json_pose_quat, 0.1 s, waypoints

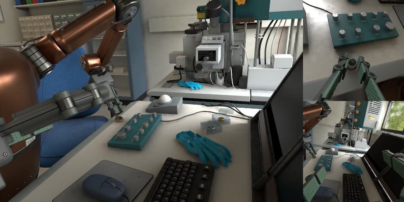R 585 -126 319, 16 98 -7, 89 -11 44, 138. L 297 467 55, 61 -30 -73, -44 -90 0, 23. Camera 812 -387 440, -35 87 -34, 93 35 -7
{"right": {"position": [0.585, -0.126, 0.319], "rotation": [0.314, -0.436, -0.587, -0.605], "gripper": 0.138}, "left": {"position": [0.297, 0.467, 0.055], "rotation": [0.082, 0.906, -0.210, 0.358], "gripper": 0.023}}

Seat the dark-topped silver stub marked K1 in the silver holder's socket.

{"left": {"position": [0.299, 0.466, 0.038], "rotation": [0.081, 0.907, -0.203, 0.359], "gripper": 0.012}}
